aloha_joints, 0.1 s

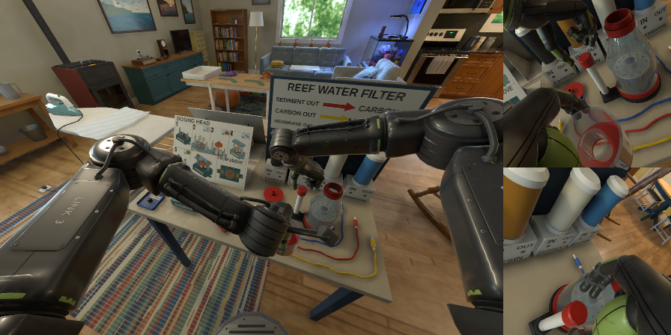R joints 107 22 -118 95 83 -99 145, 492 -189 192, 0 0 -100, 23 -97 0, 46, tips 15 16 125, 24 77 125, 6 77 125, -10 40 66, -22 39 60. L joints 92 8 -100 126 47 -83 112, 327 -101 179, -3 -16 -99, -97 24 -1, 84, tips 15 1 124, 24 -98 126, 6 -98 125, -10 -43 56, -22 -42 51. Torso joints 450. Base. Head 0 42. Camera 96 -12 627, 75 0 -66, 0 -100 -1
[1.599, 0.144, -1.749, 2.192, 0.812, -1.454, 1.960, 0.87, 0.015, 0.001, 0.124, 0.024, -0.098, 0.126, 0.006, -0.098, 0.125, -0.010, -0.043, 0.056, -0.022, -0.042, 0.051, 1.876, 0.390, -2.062, 1.664, 1.456, -1.723, 2.532, 0.48, 0.015, 0.016, 0.125, 0.024, 0.077, 0.125, 0.006, 0.077, 0.125, -0.010, 0.040, 0.066, -0.022, 0.039, 0.060, 0.450, 0.000, 0.000, 0.000, -0.001, 0.732]

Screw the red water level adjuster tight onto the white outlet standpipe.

[1.600, 0.146, -1.748, 2.192, 0.813, -1.454, 1.959, 0.72, 0.016, -0.014, 0.125, 0.024, -0.090, 0.127, 0.006, -0.092, 0.125, -0.010, -0.042, 0.057, -0.021, -0.042, 0.051, 1.896, 0.398, -2.081, 1.704, 1.434, -1.687, 2.499, 0.48, 0.015, 0.016, 0.125, 0.024, 0.077, 0.125, 0.006, 0.078, 0.125, -0.010, 0.040, 0.066, -0.021, 0.039, 0.060, 0.450, 0.000, 0.000, 0.000, -0.001, 0.732]
